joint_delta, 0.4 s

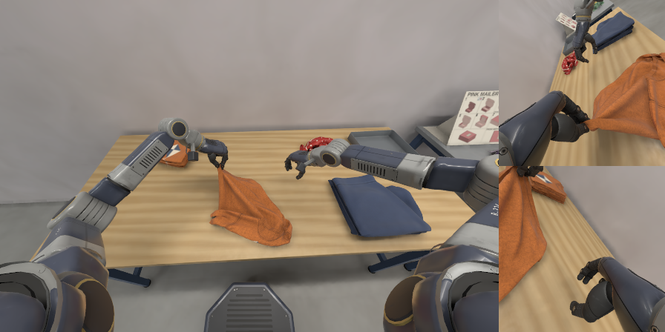R joints 48 89 -113 86 81 -30 15, 565 -193 943, 0 0 -100, 87 49 0, 42, tips 15 18 124, 24 75 125, 6 75 125, -10 40 66, -21 39 59. L joints 38 64 -69 76 81 -72 -36, 558 117 994, 0 0 -100, -42 91 0, 0, tips 15 -40 125, 24 -49 125, 6 -47 125, -10 -43 56, -22 -42 51. Torso joints 645. Base. Head 0 49. Camera 113 -1 1504, 66 0 -75, 0 -100 0

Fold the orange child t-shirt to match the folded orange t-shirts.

R500501500501500500500499t500500500m500501500r500500500l500500500 L516554538536538472549500t507457474i493521489m497519487r500500500l500500500 B500500500 E501500
